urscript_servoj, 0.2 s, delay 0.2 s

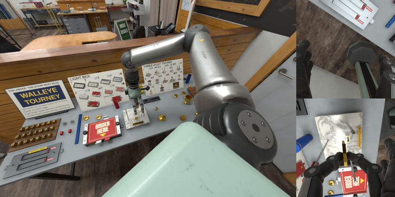R joints 109 45 -119 107 -72 12 -9, 496 -258 199, -6 2 -100, -93 37 6, 1, tips 0 -11 145, 23 78 145, 0 7 146, -23 78 145. L joints 131 51 -140 92 -73 24 -140, 542 421 291, 0 0 -100, 11 -99 0, 126, tips 0 76 145, 23 -74 147, 0 -74 147, -23 -74 147. Torso joints 860. Base. Camera 116 -48 734, 51 -42 -75, -63 -77 0
servoj([1.8998, 0.7894, -2.0838, 1.8632, -1.2549, 0.2019, -0.1589]) # right
rq_move(254) # right
set_thumb([0.000, -0.011, 0.145]) # right
set_index([0.023, 0.078, 0.145]) # right
set_middle([0.000, 0.007, 0.146]) # right
set_ring([-0.023, 0.078, 0.145]) # right
servoj([2.2809, 0.8906, -2.4368, 1.6085, -1.2745, 0.4119, -2.4389]) # left
rq_move(0) # left
set_thumb([0.000, 0.076, 0.145]) # left
set_index([0.023, -0.074, 0.147]) # left
set_middle([0.000, -0.074, 0.147]) # left
set_ring([-0.023, -0.074, 0.147]) # left
set_torso([0.860])
set_base([0.000, 0.000, 0.0000])

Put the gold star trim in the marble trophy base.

servoj([1.7461, 0.7424, -2.0885, 1.9081, -1.1574, 0.0640, -0.0646]) # right
rq_move(255) # right
set_thumb([0.000, -0.002, 0.140]) # right
set_middle([0.000, -0.008, 0.139]) # right
set_ring([-0.023, 0.079, 0.145]) # right
servoj([2.2820, 0.8913, -2.4365, 1.6100, -1.2747, 0.4112, -2.4385]) # left
